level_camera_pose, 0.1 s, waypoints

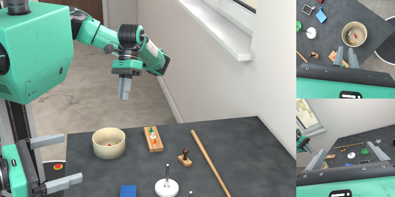R -173 464 581, 87 7 49, 47 21 -86, 110. L -83 543 1003, -12 86 -49, -63 32 71, 14. Camera 725, 0 48 88, 100 0 0
R457616395587507549547521414110 L479636501488586451437532571014

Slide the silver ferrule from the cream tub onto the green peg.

L469646489495596472455523586014
